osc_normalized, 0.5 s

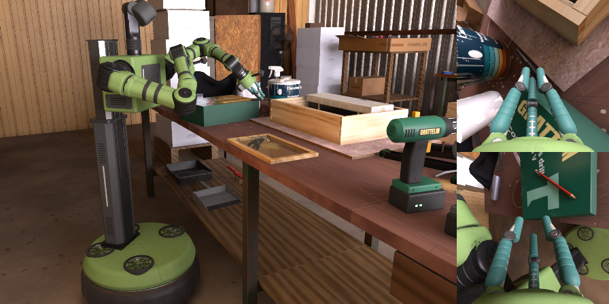R 213 210 796, -13 79 -60, 91 -15 -39, 38. L 501 424 705, 54 40 -74, 35 -91 -23, 14. Camera 997 -1496 993, -32 91 -28, 94 33 -1

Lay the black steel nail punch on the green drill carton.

[0.000, 0.000, 0.000, 0.000, 0.000, 0.000, 0.26, -0.318, 0.095, 0.048, 0.041, -0.103, -0.404, 0.86]
